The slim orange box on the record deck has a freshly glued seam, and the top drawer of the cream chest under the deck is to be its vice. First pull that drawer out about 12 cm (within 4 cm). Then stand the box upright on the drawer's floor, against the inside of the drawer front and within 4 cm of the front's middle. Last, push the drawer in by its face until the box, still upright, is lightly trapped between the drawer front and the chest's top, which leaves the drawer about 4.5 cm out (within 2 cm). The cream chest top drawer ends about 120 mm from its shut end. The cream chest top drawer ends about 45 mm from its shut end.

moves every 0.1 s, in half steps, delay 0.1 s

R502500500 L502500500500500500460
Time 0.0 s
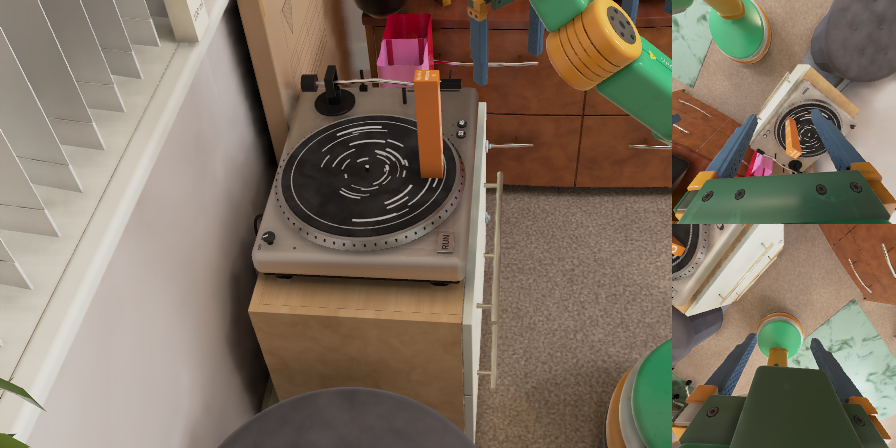C546 R597680504500600500584500554080e646631511 L539661462500600500416500446080e553626419

R508500505 L502510500500500500460
R513500511 L502524504500500500460e484516497
R524498524 L501548508500500500473e472532496
R536496541 L499570514e468542493
R546496552 L502588520500504504500e472542494
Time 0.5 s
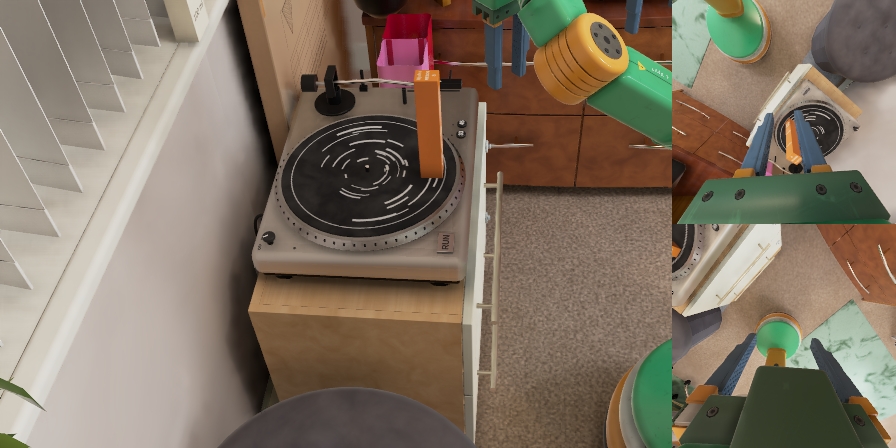C546 R600680508500600500584500554080e648631513 L538669463500600499416500446030e550629418

R551496557 L506598527499510510500e474542500
R549496555 L509602529501514516500
R542498546 L511602531500518520500
R531498535 L513600531500520520500e484528527
R522498522 L515600533500520520500e484528539
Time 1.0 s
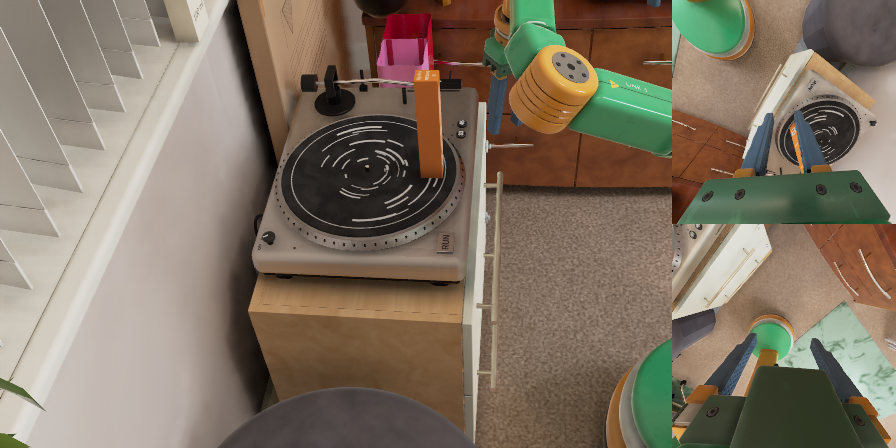C546 R612679522500600499584500554080e660633518 L540696471487599499411488456030e544639419

R513500513 L515600533500518520500e486532547
R506500505 L517600534500520520500
L519598536500520520500
L521598534500520520500e503542577
L521600534500520520500e507556577
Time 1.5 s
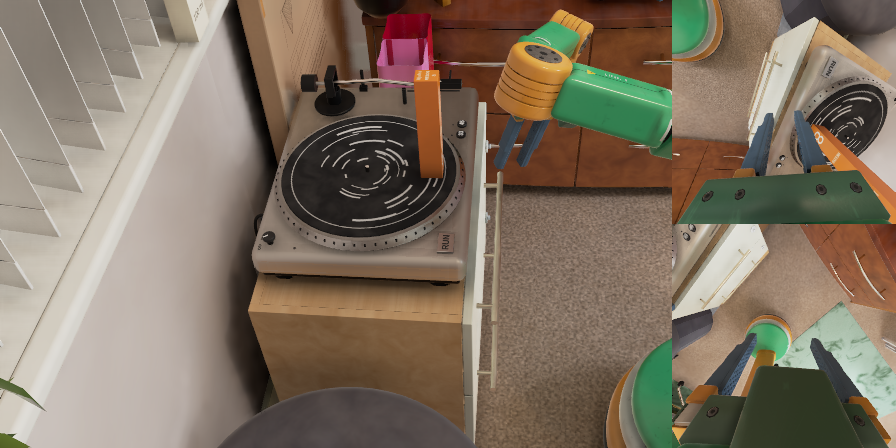C546 R613679524500600500584500554080e662634519 L544723480469595501409471472030e541647434

L519600534500520520500e513570574
L517600532500522522500e522576570
Re496500502 L517602530500524522500e531590561
L516602526500524524500e536600545
L510602521500524524500e542608528
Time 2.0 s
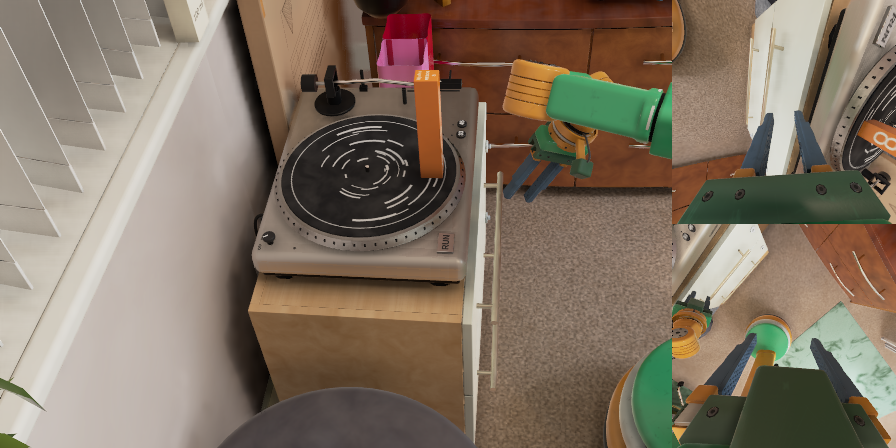C546 R614679524500600500584500554080e662634519 L549751488452588507412453490030e547666454

L505600514502526526500e545608510
L497596506500528526500e549602496
L492582497500524524500e543584486
L489564491500520520500e536564481
L487546489501516516500e526546480
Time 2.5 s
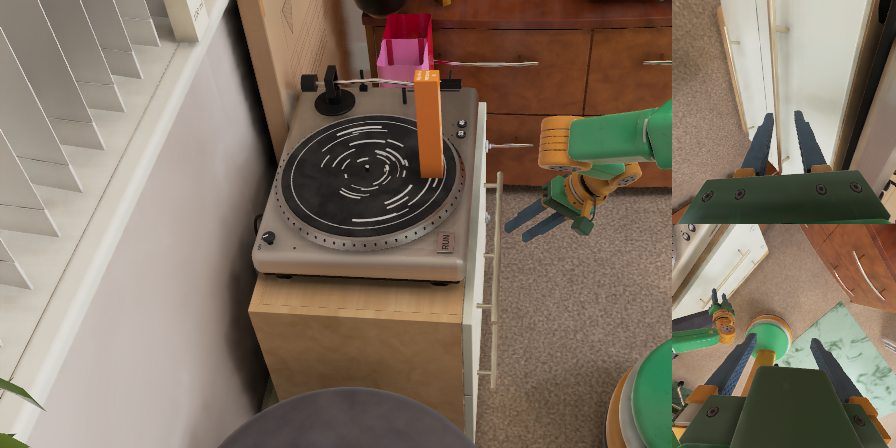C546 R614679524500600500584500554080e662634519 L549776489437575518425435508030e559692456

L489530489499512510500e514528481
L493516491500506504500
hold
hold
hold
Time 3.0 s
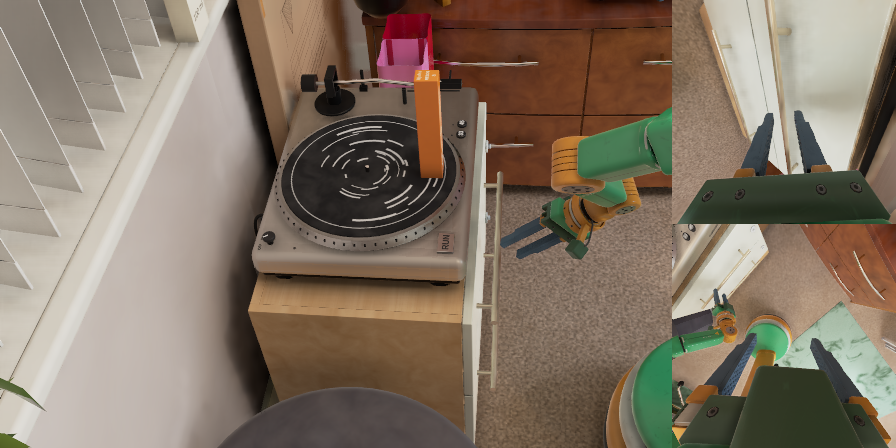C546 R614679524500600500584500554080e662634519 L547782487433571522430430513030e562700452

hold
hold
R502500496
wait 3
L498508500
L492516499
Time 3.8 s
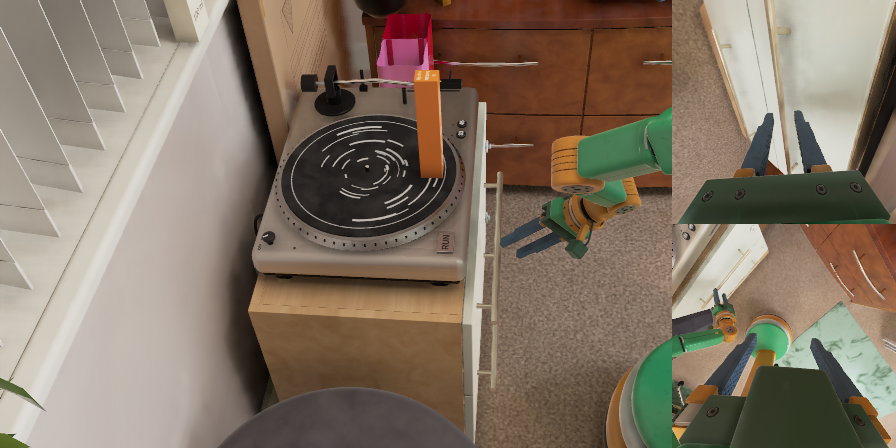C546 R614679524500600500584500554080e662634519 L547782487433571522430430513030e562700452

L482526502500498502500e517522487
L474534504
L474532504
L477524506
L484518505
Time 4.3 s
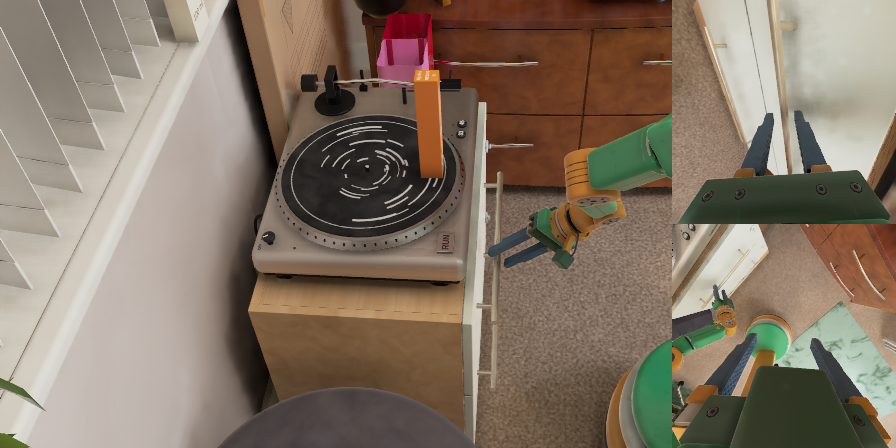C546 R614679524500600500584500554080e662634519 L541790488432571521430429512030e567704451

L490512503
hold
L500500500
hold
hold
L500498500500500500470
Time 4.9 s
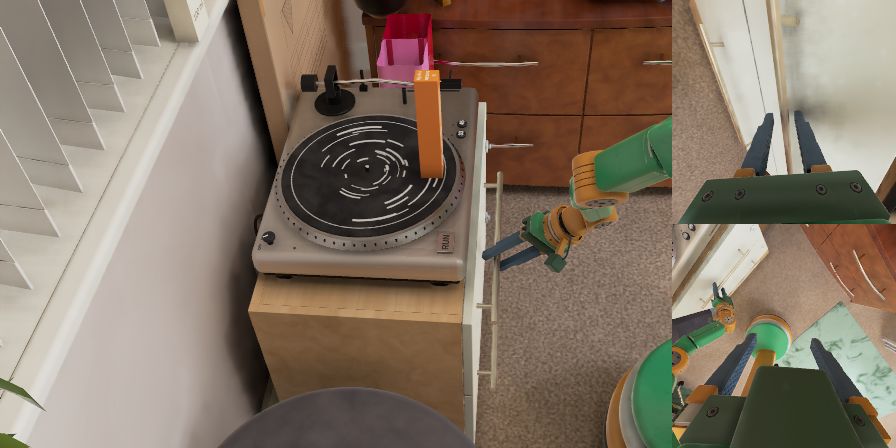C546 R614679524500600500584500554080e662634519 L539792489433571521430430512030e570706451

hold
hold
hold
L506500497
L514502495
L529502495
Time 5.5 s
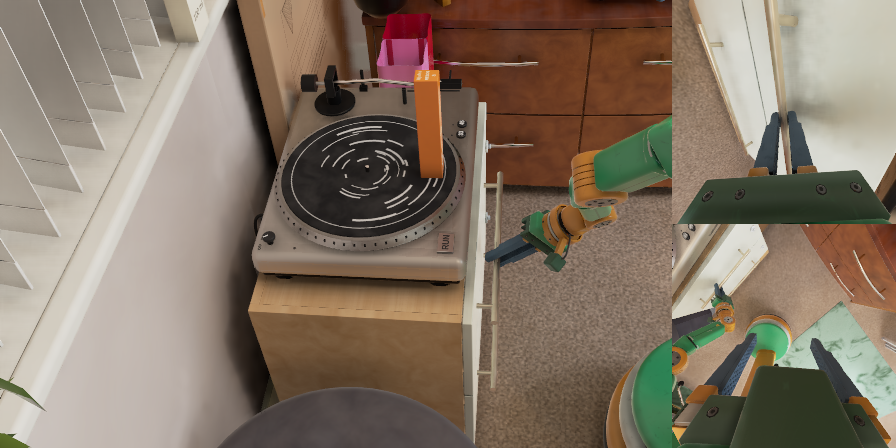C546 R614679524500600500584500554080e662634519 L539792489432571521430430512012e570706451

L547502490
L574502487
L596502483
L604504479
L604504479
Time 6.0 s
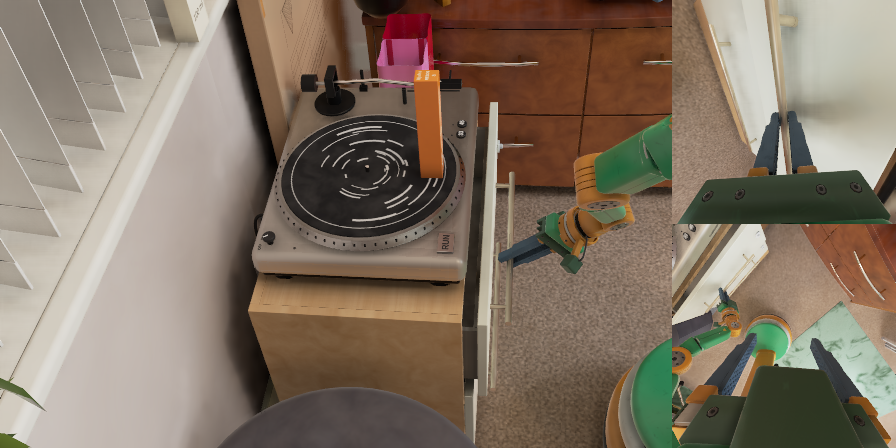C546 R613679524501600500584500554080e662634519 L549791487431569521432428511012e574708451

L598504481
L588504484
L572504486
L557504487
L545504490
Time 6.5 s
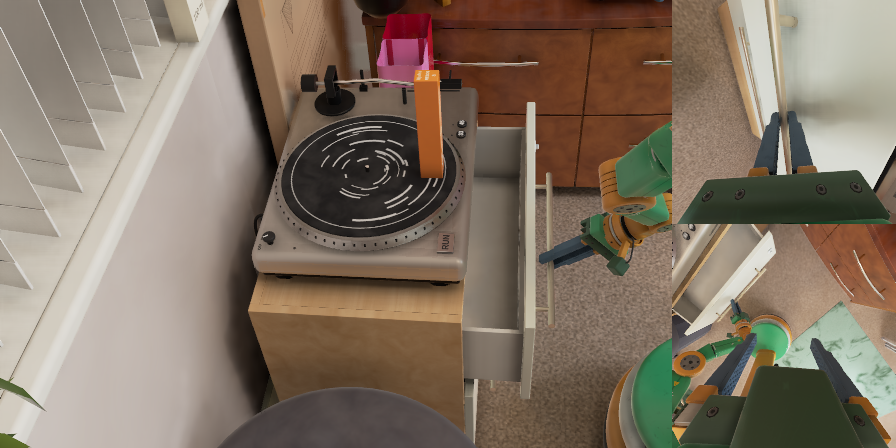C546 R613679524501600500584500554080e662634519 L563791485430569521432427511012e581710451

L537504491
hold
hold
hold
L502498500500500500500
hold
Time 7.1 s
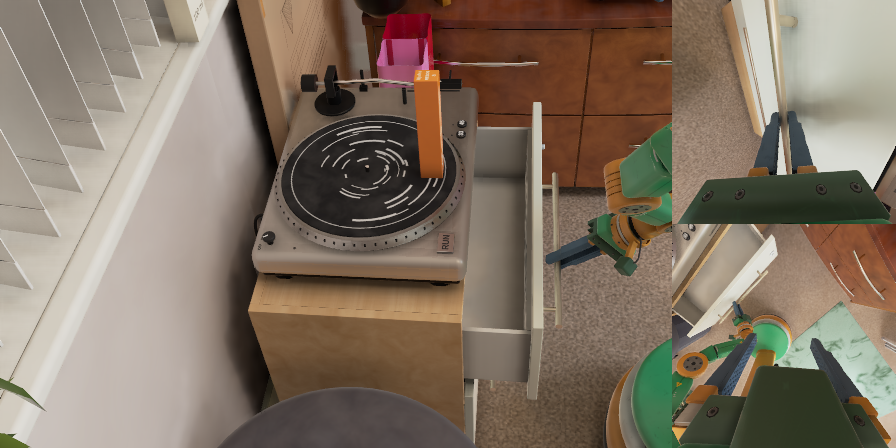C546 R613679524501600500584500554080e662634519 L566791484430569521432428512012e582711451

hold
hold
R500500500 L500500500
L498500500
hold
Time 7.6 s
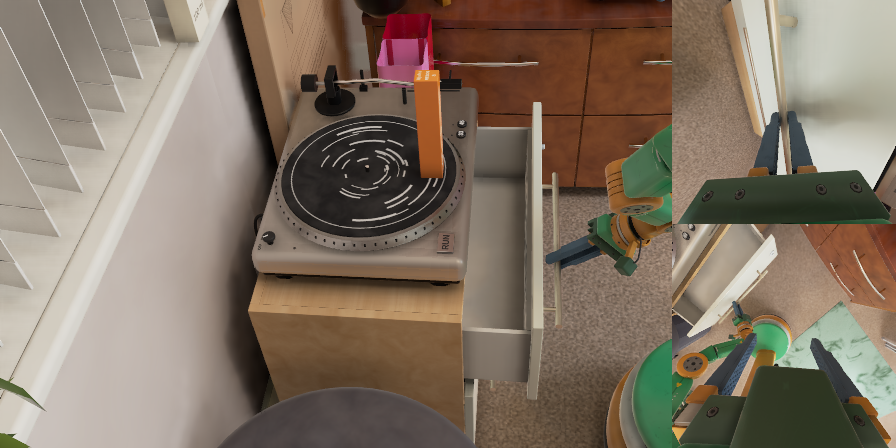C546 R614679524500600500584500554080e662634519 L566791484430569521432428512012e582711451

hold
L500500500
hold
hold
hold
L498500500500500500524
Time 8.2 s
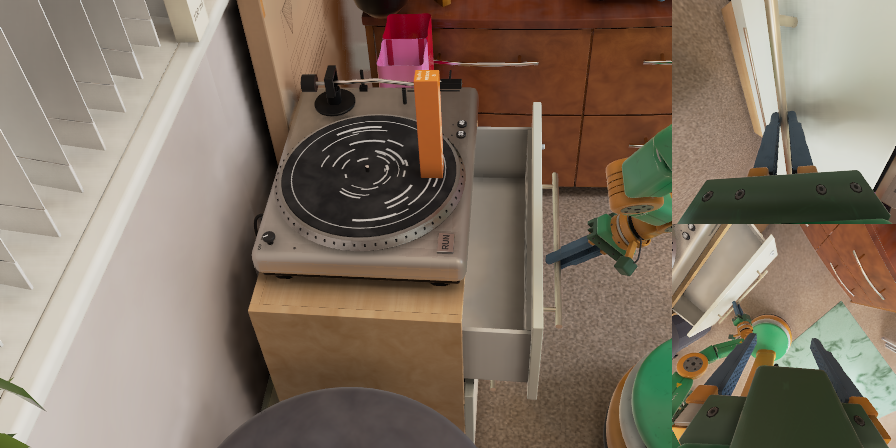C546 R614679524500600500584500554080e662634519 L566791484430569521432428512012e582711451

R500500498
hold
L500500498
L502498498
L514492495500500498500
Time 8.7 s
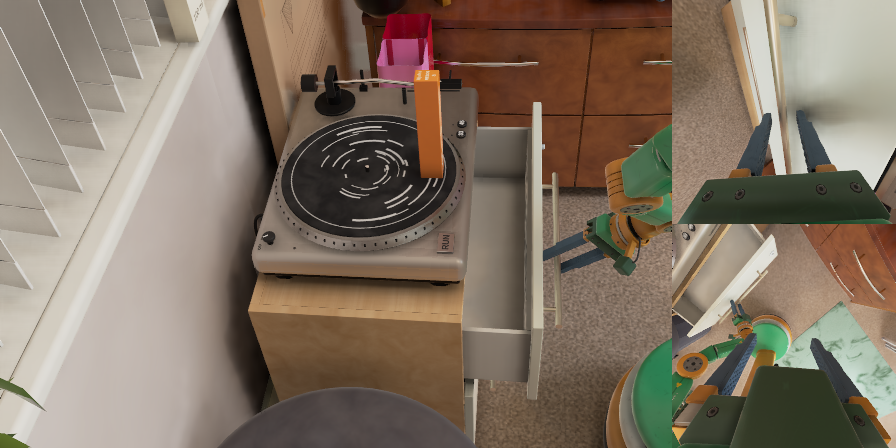C546 R614679524500600500584500554080e662634519 L565791484430569521432428512036e582711451

L527484492501502494500
L535466491498502496500
L537448495496504498500
L532440507490512499500
L526440520482522500500
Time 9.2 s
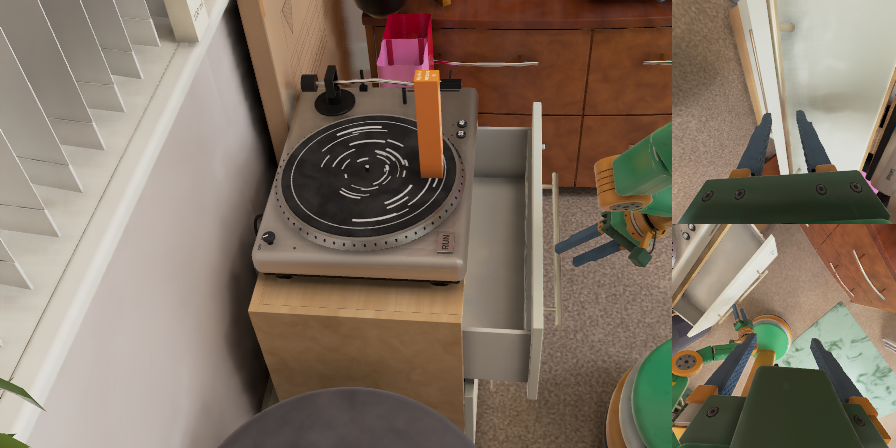C546 R614679524500600500584500554080e662634519 L572784483433571522430430514036e577709451

L520438528478526502500
L514436527478528502500
L508434525476528500500e473456534
L504434522476528500500
L498434522476530500500
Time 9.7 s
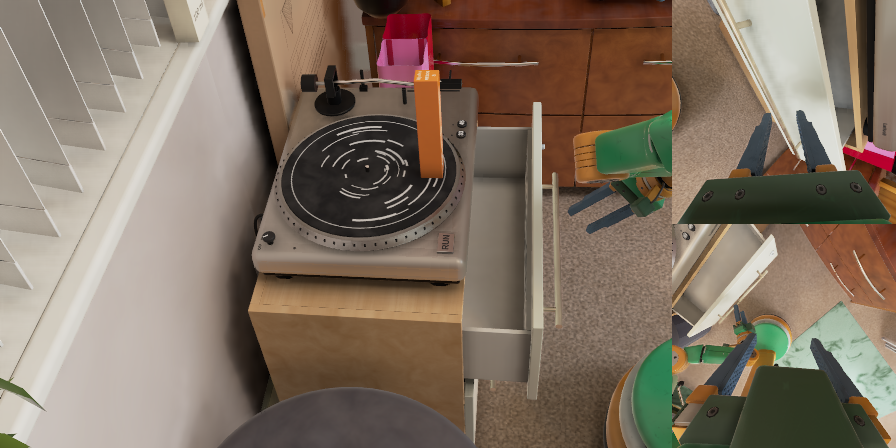C546 R614679524500600500584500554080e662634519 L577767490439576523436436543036e571700459

L492432519478530502500
L488432517478528502500
L484432517476528500500e470436517
L481430514476528500500e469426515
L479430512476528500500e471418511
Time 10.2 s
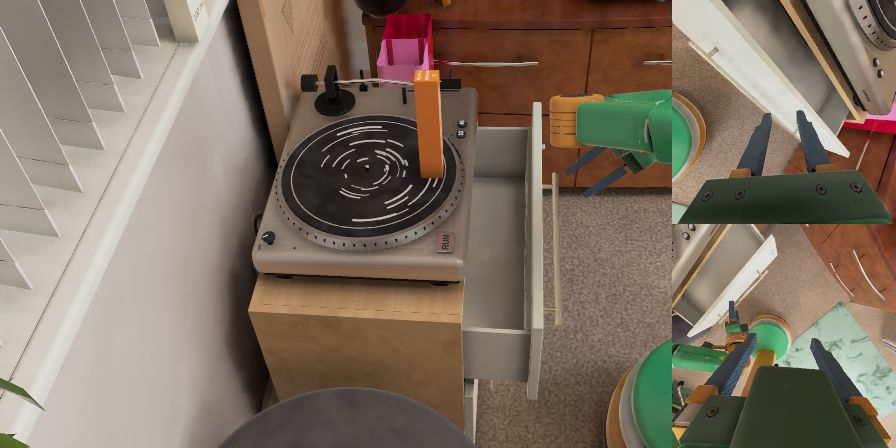C546 R614679524500600500584500554080e662634519 L575749495446581522451449570036e562686464

L475432510478528500500e474418504
L471432509478528500500e474424494
L467432507476528500500e473436484
L465432505476528500500
L466434503478528500500
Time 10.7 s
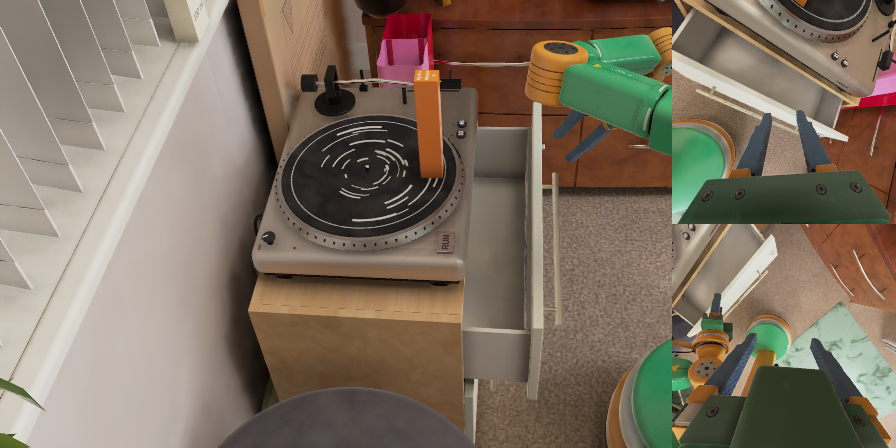C546 R614679524500600500584500554080e662634519 L568731498452586517472466590036e554666463

L462436503478528502500
L460438502476528502500
L458438500476528500500
L456440498478528500500
L454440496478528500500
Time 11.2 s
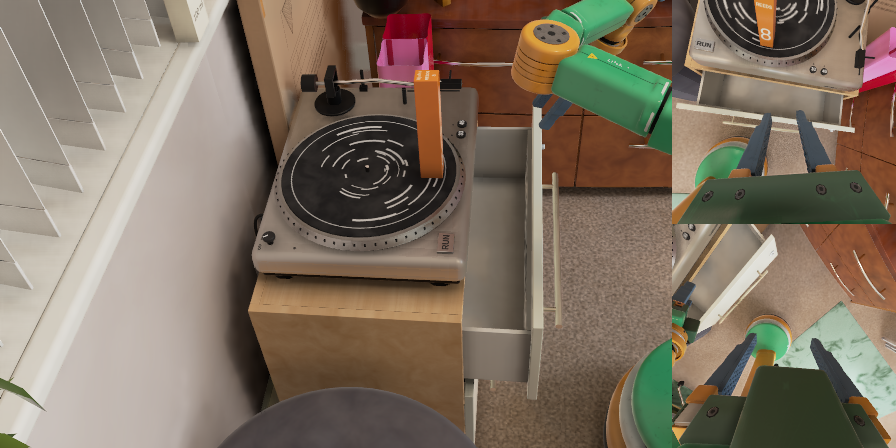C546 R614679524500600500584500554080e662634519 L558714499457590511498487599036e549654455

L448436495484522503500
L440430495490514503500
L432426494494506501500
L427428489e499464472
L425432487e501464470
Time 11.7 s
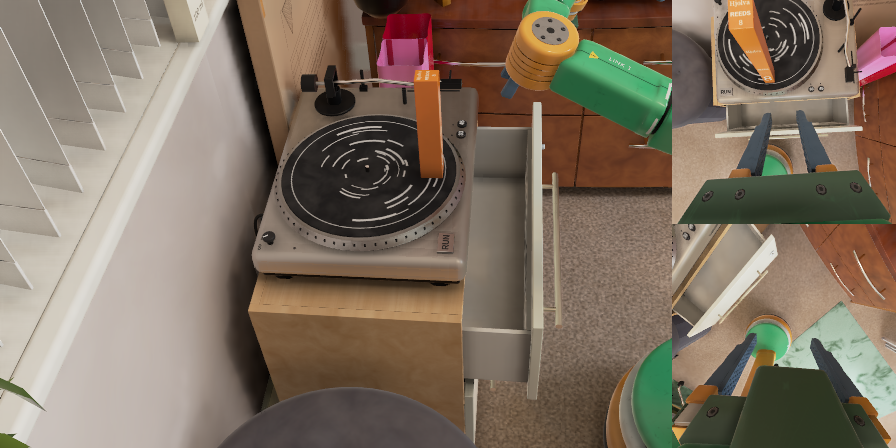C546 R614679524500600500584500554080e662634519 L543696499459591506515500599036e546647448

L425436485
L433450484
L443462483
L457476484
L471486487
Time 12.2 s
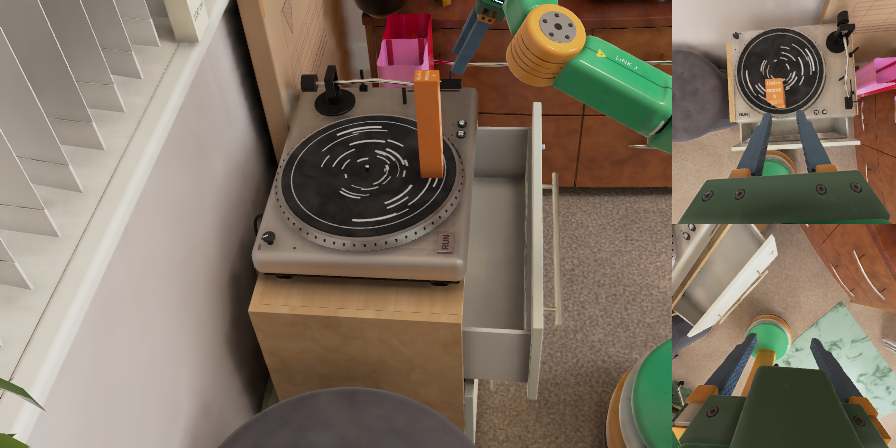C546 R614679524500600500584500554080e662634519 L524681495459591506515500599036e546641442

L487494493
hold
hold
hold
hold
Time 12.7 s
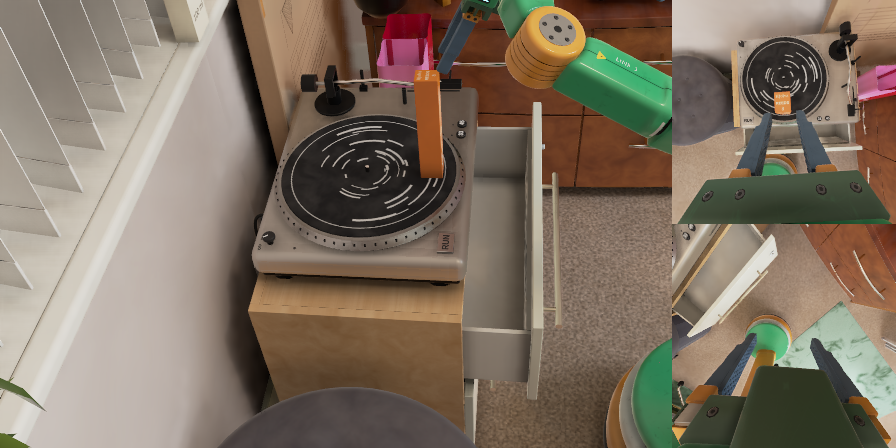C546 R614679524500600500584500554080e662634519 L520680493458591506515500599036e546641441

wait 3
L500504498500500500512
L498510498500502500500
L492518497500502498500
L486526499500502498500
L482536500500504498500
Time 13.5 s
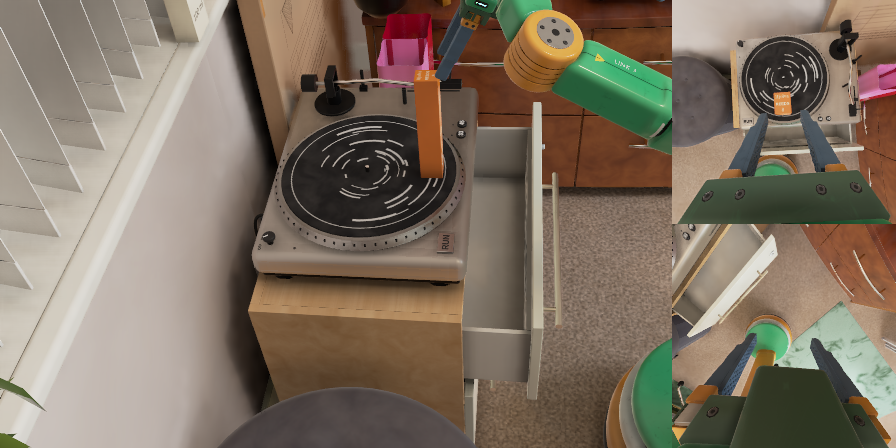C546 R614679524500600500584500554080e662634519 L519682493459591506515500599048e545642440

L482544502
L482544502
L482540502
L488530501
L494520499
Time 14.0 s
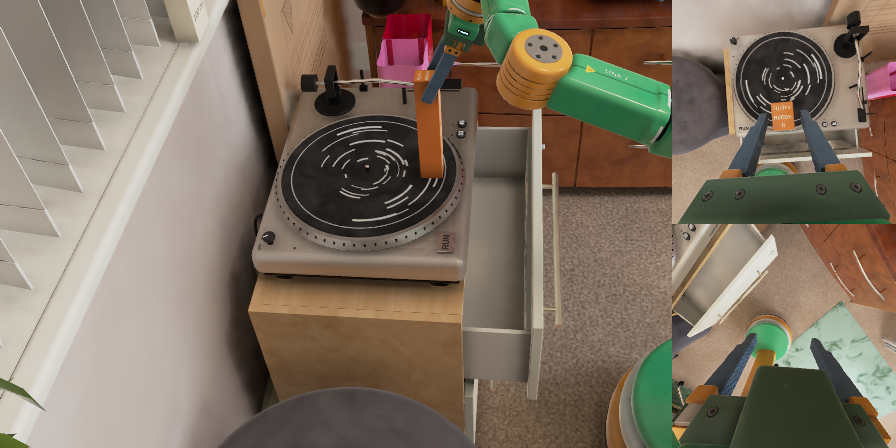C546 R614679524500600500584500554080e662634519 L514693494460591507517500599048e543648440

L498508500
hold
hold
hold
hold
L502500498500500500497
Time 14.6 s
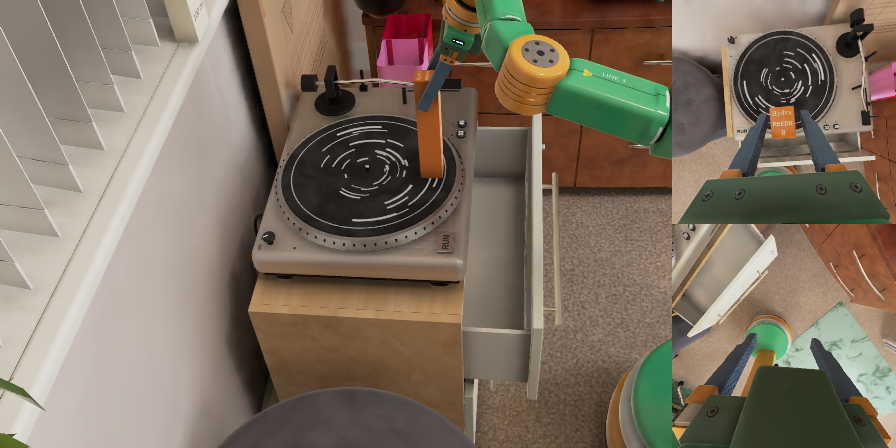C546 R614679524500600500584500554080e662634519 L513695494460591507517500599048e542649440

hold
L502500498500500500497
hold
L502498500500500500497
hold
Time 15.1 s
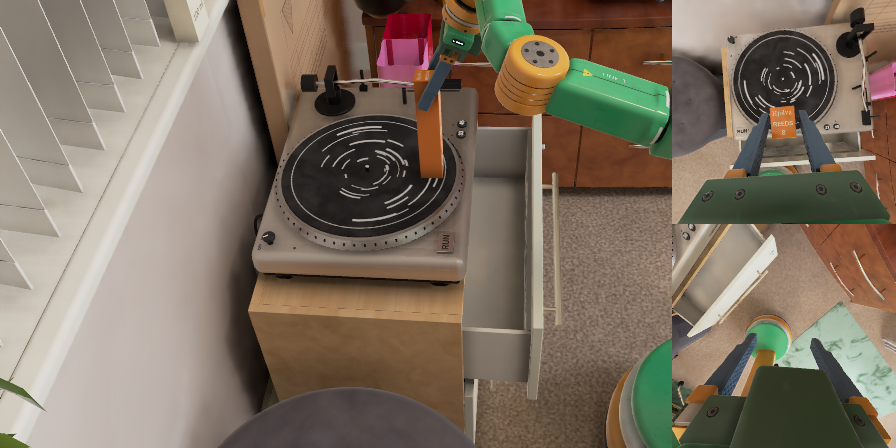C546 R614679524500600500584500554080e662634519 L512696494460591507517500599039e542649439

L502500498500500502497
L502500498
L502498498500500500497
hold
L502500500500500500497
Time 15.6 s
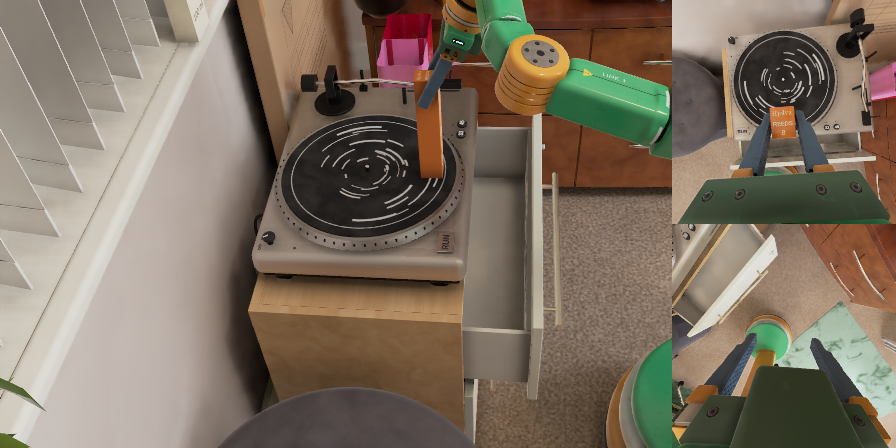C546 R614679524500600500584500554080e662634519 L512695494460591507517500599033e542649440

hold
L502500498500500500497
hold
L502498498500500500497
hold
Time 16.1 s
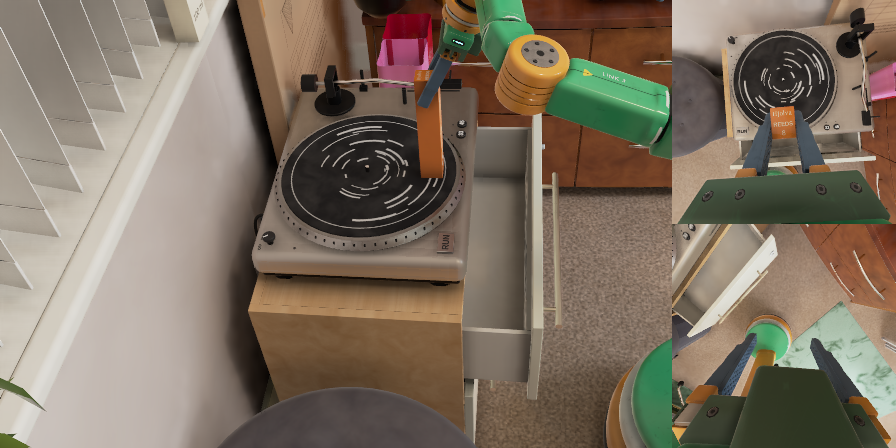C546 R614679524500600500584500554080e662634519 L512696494460591507517500599027e542649440

L504494500
L508484499
L518472500
L536464503
L560466507e513474511
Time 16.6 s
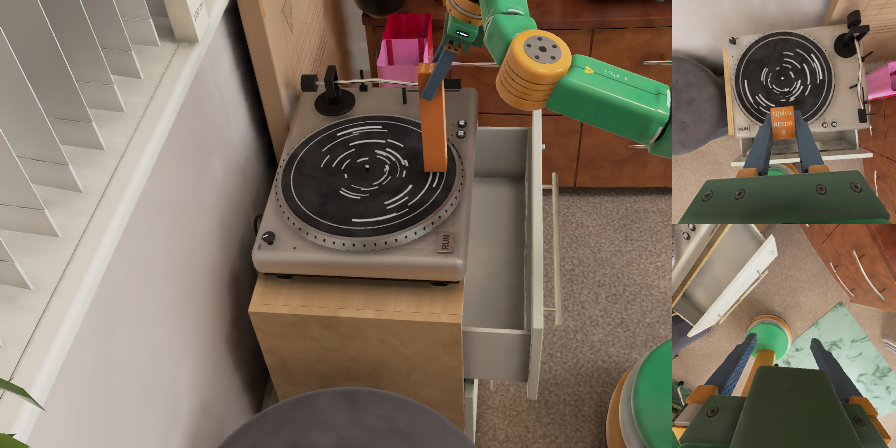C546 R614679524500600500584500554080e662634519 L515692494460591507517500599026e543648440

L583476512
L595496513
L599522513
L585552512
L563578510
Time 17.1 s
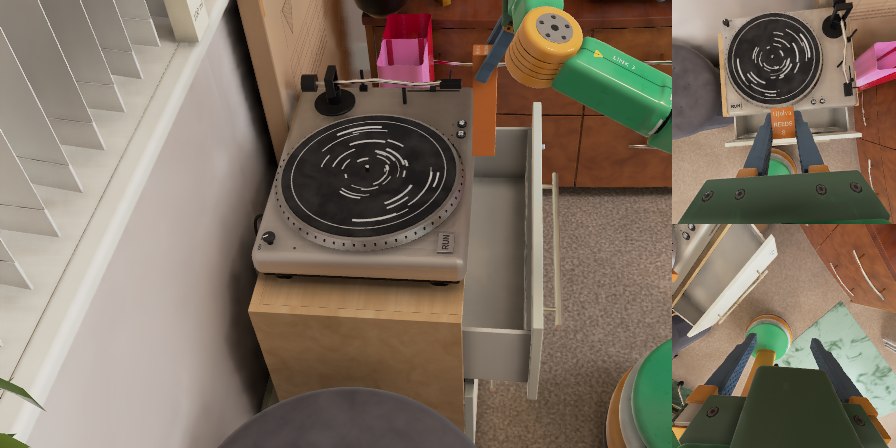C546 R614679524500600500584500554080e662634519 L537691498459591507517501598026e546643444

L540596506500500498500
L518604502e493540511
L506606499
L502606496
L504604496
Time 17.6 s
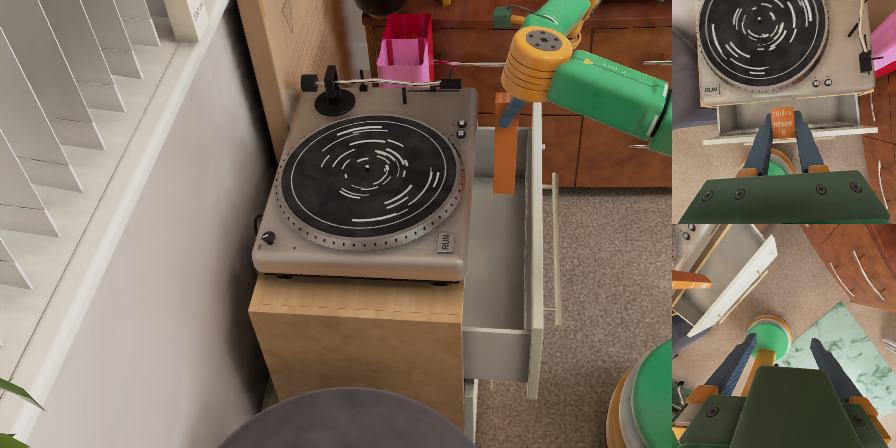C546 R614679524500600500584500554080e662634519 L544717499459591506517501599026e545653450

L504604498
L504604498
L504602498
L506596499
L508586497502502500500
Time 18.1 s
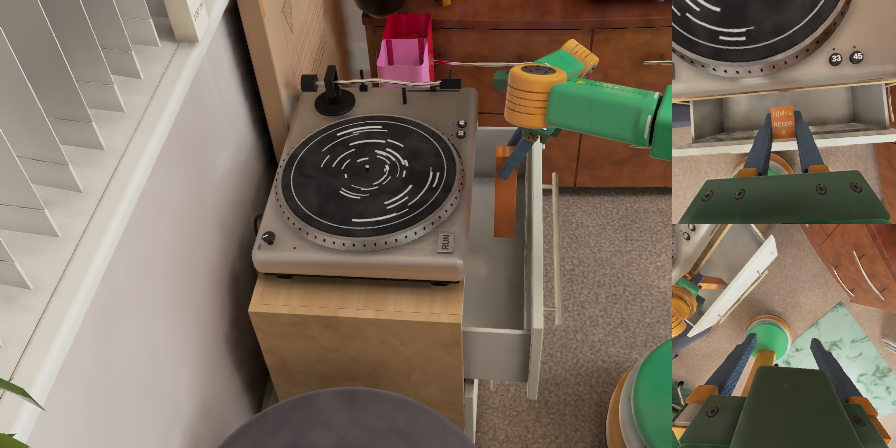C546 R614679524500600500584500554080e662634519 L544745499459591506517501599026e546668453

L510570497
L510556499e515528511
L508542499
L506528499
L504514496
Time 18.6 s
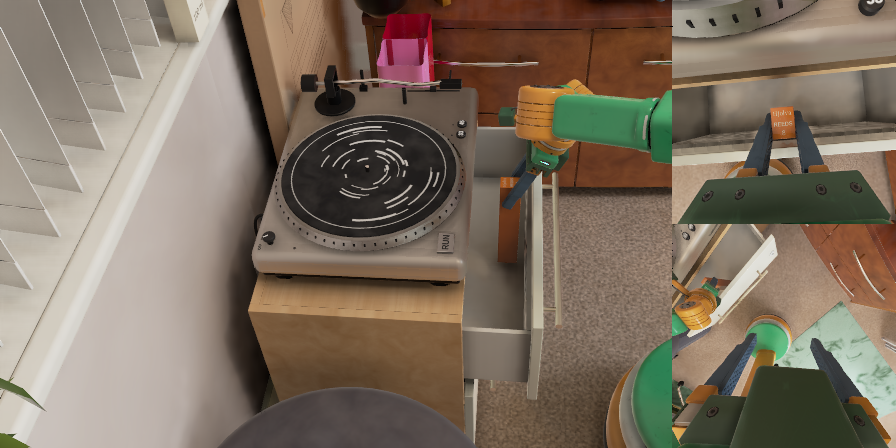C546 R614679524500600500584500554080e662634519 L547761498459591507517500598026e550678456

L502504498
hold
hold
L502502498
L504506498500500498500
L506508497
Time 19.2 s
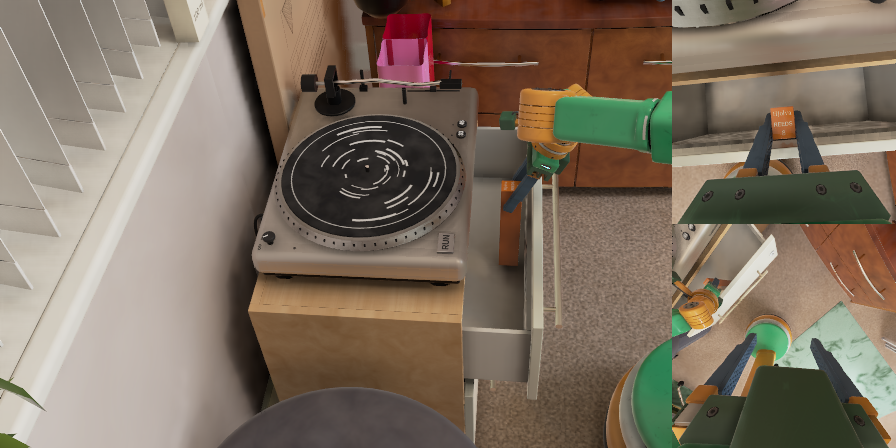C546 R614679524500600500584500554080e662634519 L547763498460591507518500598026e551679456

L508506497
L508506499
L506508499
L506508497
L508508497
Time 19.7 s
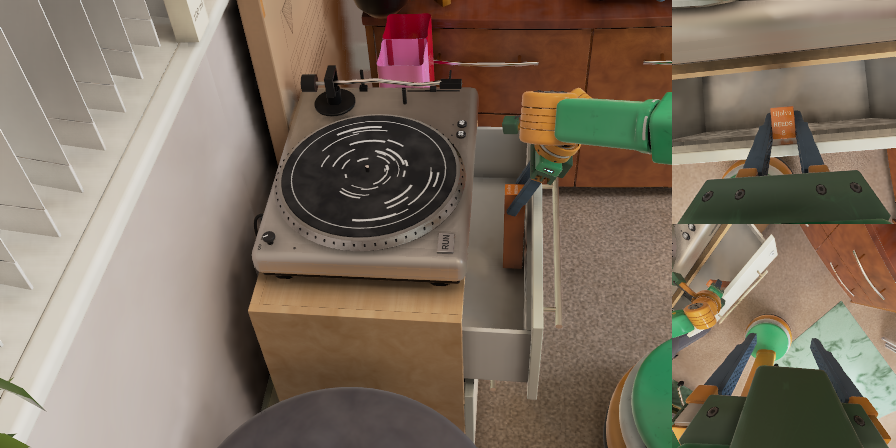C546 R614679524500600500584500554080e662634519 L549765498460591507518500598026e552681457

L506506499
L504506498
L500500498
L500500498
hold
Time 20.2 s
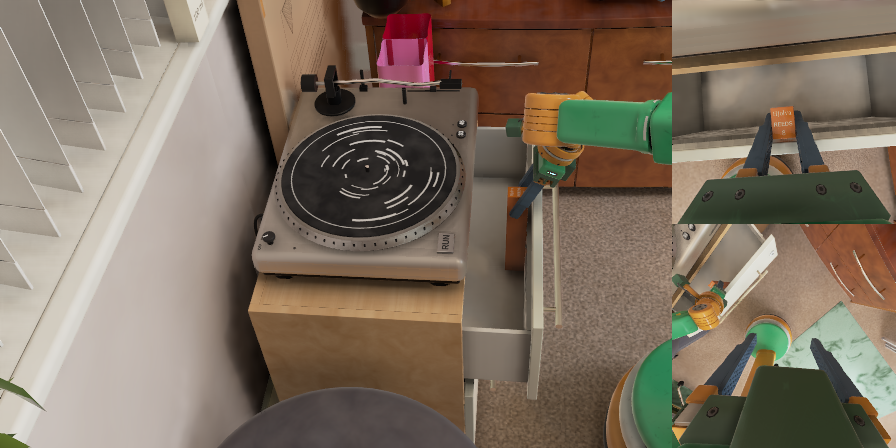C546 R614679524500600500584500554080e662634519 L550766498460591507518500598026e553682457

hold
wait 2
L504498498
L506498499
L506500499
L506500499
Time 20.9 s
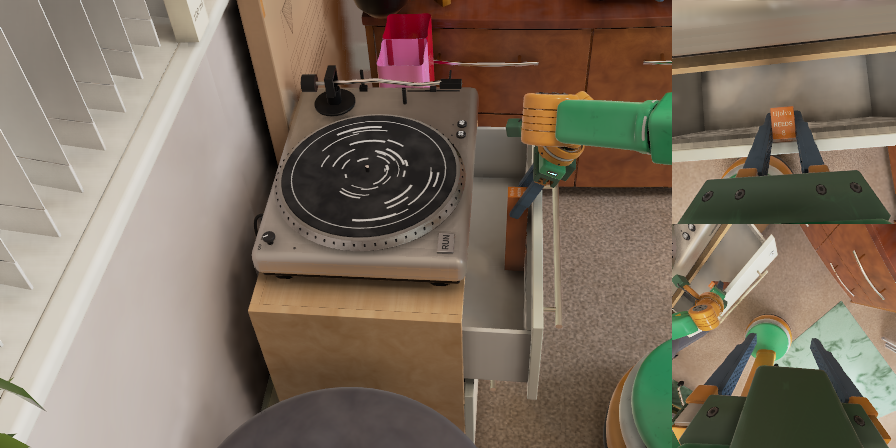C546 R614679524500600500584500554080e662634519 L550766498460591507517500598026e553681457

hold
hold
L500498498500500500500
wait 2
L502500500
L502500500500500500522
hold
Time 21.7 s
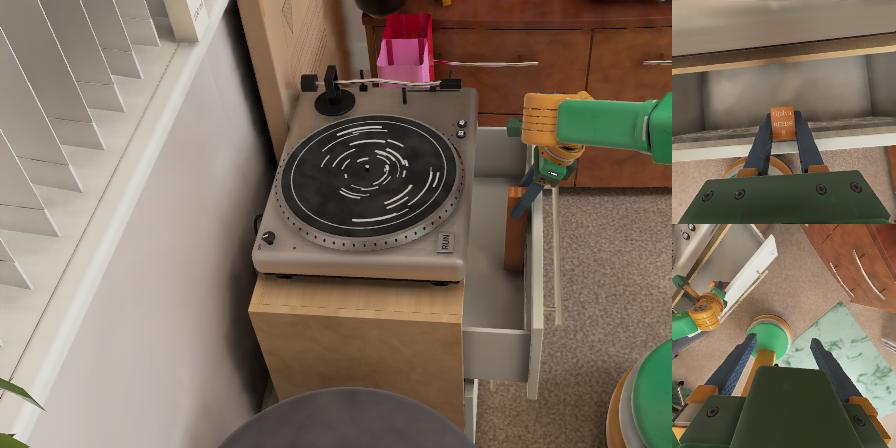C546 R614679524500600500584500554080e662634519 L550766498460591507517500598026e553682457

hold
hold
hold
L502492498
L504480498
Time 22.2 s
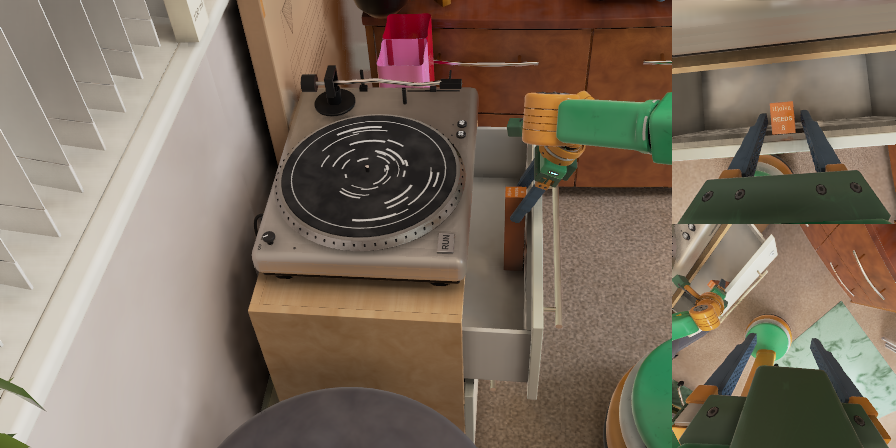C546 R614679524500600500584500554080e662634519 L550766498460591507518500598048e553682457

L510466497
L516454495502500504500
L525458494503500512500
L533470493502498518500
L539484493502498522500
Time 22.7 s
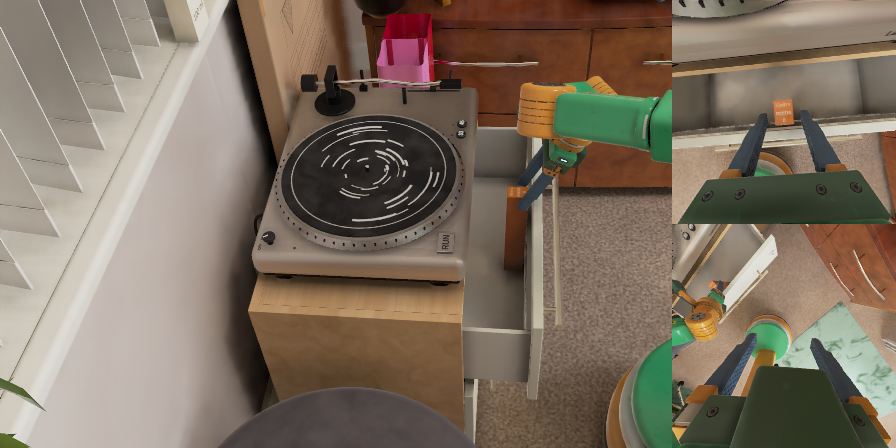C546 R614679524500600500584500554080e662634519 L553757497456590508518499598048e552677458

L543496492502500522500
L543506492504500522500
L539514491504500520500
L531524495504500520500
L522534496504500520500
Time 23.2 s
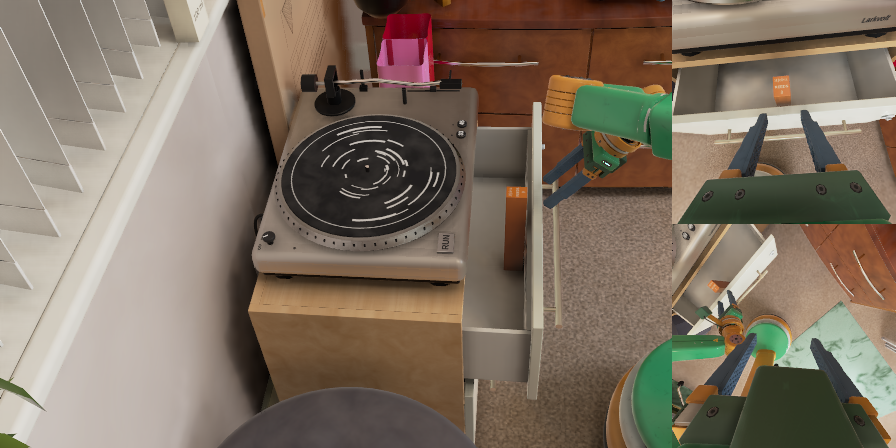C546 R614679524500600500584500554080e662634519 L564757495439579511517500599048e563683466

L512542497502500518500
L504548498503500514500
L498542500503500508500
L496528500
L498516500
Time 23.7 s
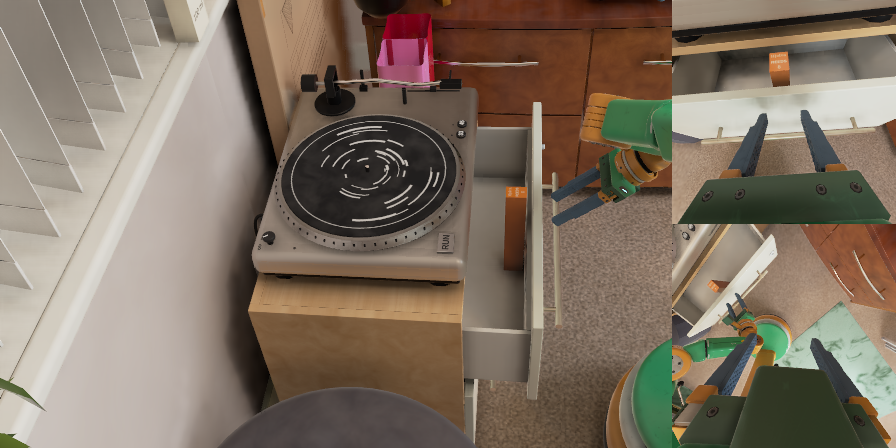C546 R614679524500600500584500554080e662634519 L567767495427568512516500599048e577694467

hold
L500500498
L500498498500502500500
hold
hold
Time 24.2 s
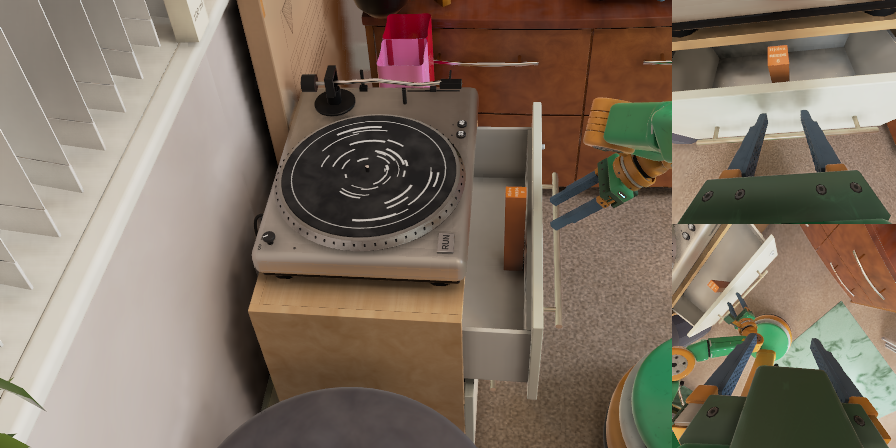C546 R614679524500600500584500554080e662634519 L567769495428568513517500599048e577695466

hold
L498500498
hold
hold
L496500500
L492500499
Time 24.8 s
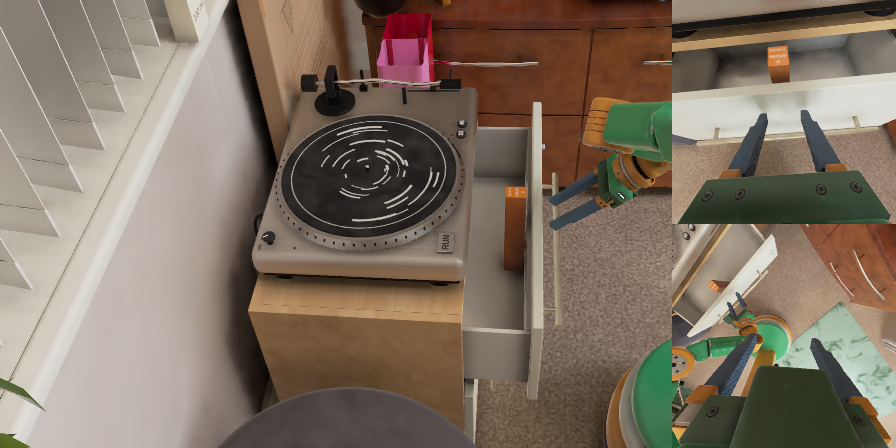C546 R614679524500600500584500554080e662634519 L566769495428568513517500598048e577695466

L488500501
L484500501
L478500502
L472500503
L463500505e479500490
